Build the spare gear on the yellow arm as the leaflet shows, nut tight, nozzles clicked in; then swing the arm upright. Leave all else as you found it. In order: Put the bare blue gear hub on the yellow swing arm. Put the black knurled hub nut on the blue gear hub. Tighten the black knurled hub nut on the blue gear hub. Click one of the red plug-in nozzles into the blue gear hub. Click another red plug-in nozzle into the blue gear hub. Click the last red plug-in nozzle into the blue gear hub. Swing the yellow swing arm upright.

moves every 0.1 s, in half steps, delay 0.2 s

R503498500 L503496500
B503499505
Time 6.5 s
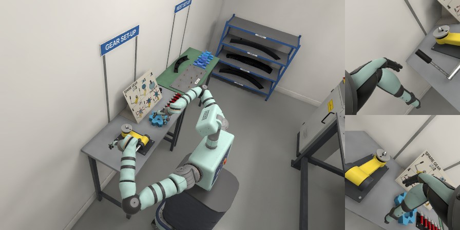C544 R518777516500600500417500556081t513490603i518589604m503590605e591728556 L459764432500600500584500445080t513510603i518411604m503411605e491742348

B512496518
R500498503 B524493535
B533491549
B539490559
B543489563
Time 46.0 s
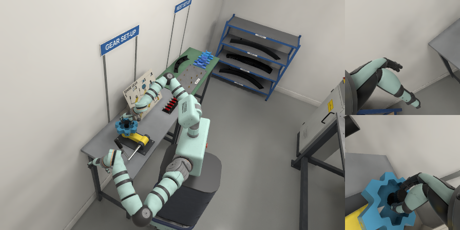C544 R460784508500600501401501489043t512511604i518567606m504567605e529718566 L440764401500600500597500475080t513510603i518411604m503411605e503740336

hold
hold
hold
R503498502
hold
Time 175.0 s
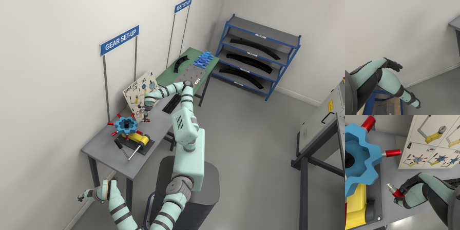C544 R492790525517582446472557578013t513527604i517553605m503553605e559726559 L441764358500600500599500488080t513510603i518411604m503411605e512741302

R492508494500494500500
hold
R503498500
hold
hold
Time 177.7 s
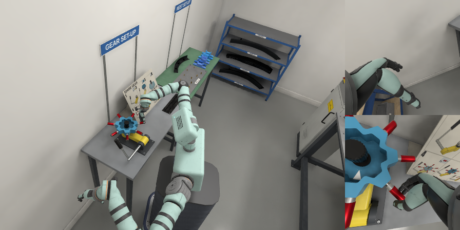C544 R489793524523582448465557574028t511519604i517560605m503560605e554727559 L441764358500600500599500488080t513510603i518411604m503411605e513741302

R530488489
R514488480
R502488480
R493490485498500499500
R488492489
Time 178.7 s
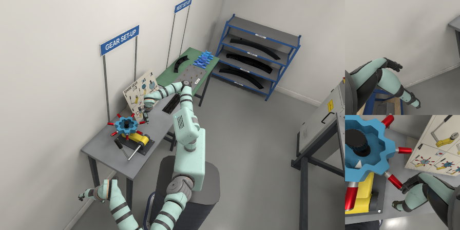C544 R495790521523582447468558575032t512518604i514563605m503561605e558726559 L442763359500600500599500488080t513510603i518411604m503411605e512741302

R489496492i504497500
Ri505497500
hold
R490496493 L497500498t500498501i500502501m500503500
R498494496i506497500 L495502507508502496500t500492501i500508501m500508500
R507490500i506496500 L495504518516506491500t500489501i500511501m500512500
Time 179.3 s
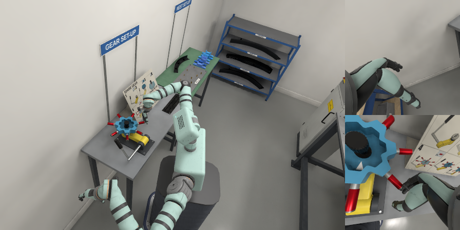C544 R494790521523582447469558576032t512518604i515562605m503561605e556726559 L442763359500600500599500488080t513510603i518411604m503411605e512741302

R515476503 L495508543530512485500t500488500i500512500m500512500
R518460510 L496510565543514476500t500489500i500511500m500512500
R520456531i500499500 L496512580551516469500t500495500i500503500m500502500
R523462558i497502500 L498514591554516465500t501478498i500514499m500508499
R528474590e553504493 L497518598555512460500t500497500i500503500m500503500
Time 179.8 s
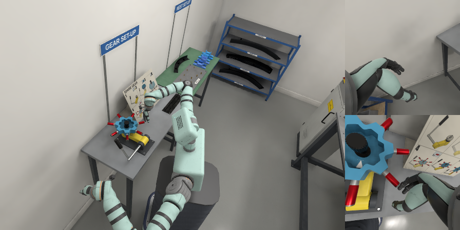C544 R496784523523582447467557575030t512518604i521558605m503561605e564725559 L440766371516595526597490478055t513495604i518427605m503427605e504749306

R530484611e552508492 L495524599553510459500t501482497i500511499m500508499
R530496611i499501500 L495528599550508457500t499507500i500496500m500500501
R528504600 L495534599546504454500m500499500
R520506573 L496538597545502453500
R514504544 L497542595542500451500m500499500
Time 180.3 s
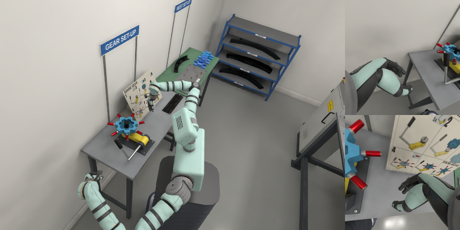C544 R503780549523581447467558574031t512518604i518561605m503561605e577725556 L440772400552558562585469457038t513484604i518434605m503432605e490767321

R508500520 L497548598538496449500
L499552599534492448500
L502552599528490449500
L506548597525490454500
L520532587517492465500
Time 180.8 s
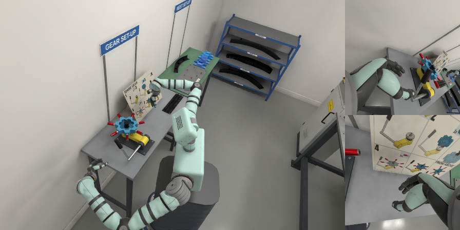C544 R506781558523582447467558575031t512518604i518561605m503561605e579725556 L439782425566508574568452445048t512491604i518430605m503430605e485782337

L532512573509494477500
L531498551
L524492529
L514494512500498500500
hold
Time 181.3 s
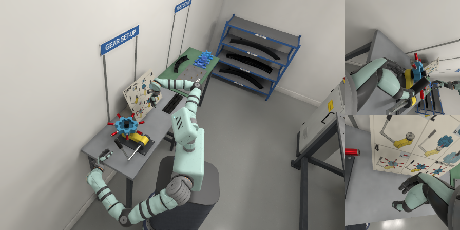C544 R506781558523582447467558575031t512518604i518561605m503561605e579725556 L443788448560479577556442441048t512491604i518430605m503430605e486793351

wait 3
L502496497
hold
hold
L506494502
L513492509502500501500
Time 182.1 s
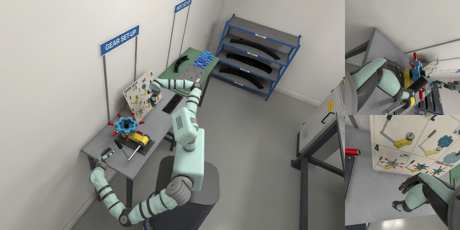C544 R506781558523582447467558575031t512518604i518561605m503561605e578725556 L445788450560479577556442441048t512491604i518430605m503430605e486793351

L523490519
L531488526e504508512
L531488529
L527488528
L520490521
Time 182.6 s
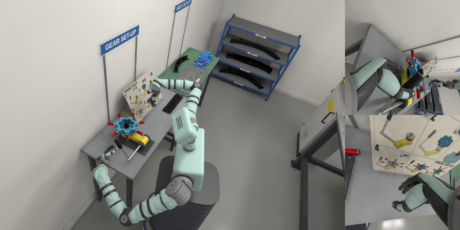C544 R506781558523582447467558575031t512518604i518561605m503561605e578725556 L450785456560479577556443441048t512491604i518430605m503430605e486794353

L514492512
L508494506
hold
hold
hold
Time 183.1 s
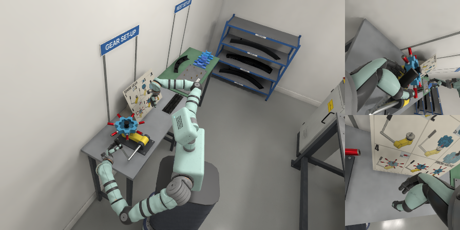C544 R506781558523582447467558575031t512518604i518561605m503561605e578725556 L453784460560479577556443441048t512491604i518430605m503430605e486794354

Lt501494500i500505500m500505500
hold
Lt500494500i500505500m500505500
Lt500496500i500505500m500505500
Lt500496500i500505500m500505500
Li500505500m500505500
Lt500497500i500505500m500505500
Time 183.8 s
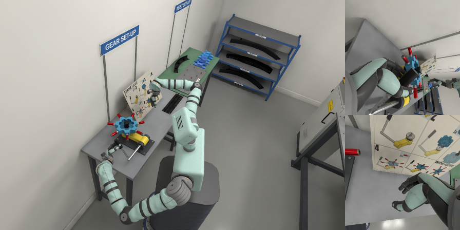C544 R506781558523582447467558575031t512518604i518561605m503561605e578725556 L453784460560479577556443441036t513485604i518436605m504436605e486794354

Lt500497500i500505500m500505500
Lt500496500i500499500m500500499
Li500499500m500499500
Lt500496501
Lt500496500
